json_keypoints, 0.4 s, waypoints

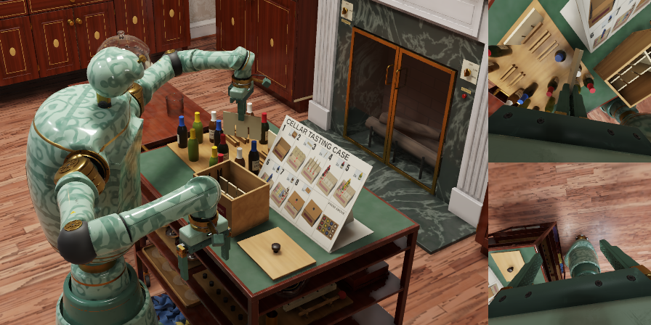R 420 -382 1040, 0 0 -100, -72 -70 0, 110. L 428 425 1034, 0 0 -100, -25 -97 0, 4. Base. Camera 635 -1608 2072, -8 85 -51, 100 10 0
{"right": {"points": [420.3, -382.8, 1159.6, 466.5, -337.0, 1039.6, 373.2, -427.5, 1039.6]}, "left": {"points": [428.0, 424.3, 1153.7, 425.0, 413.2, 1033.7, 431.0, 436.3, 1033.8]}, "base": [0.0, 0.0, 0.000]}

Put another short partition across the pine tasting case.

{"right": {"points": [420.3, -382.9, 1159.6, 466.5, -337.1, 1039.6, 373.2, -427.6, 1039.6]}, "left": {"points": [403.2, 318.1, 1159.8, 404.8, 307.8, 1039.9, 400.9, 327.4, 1039.8]}}
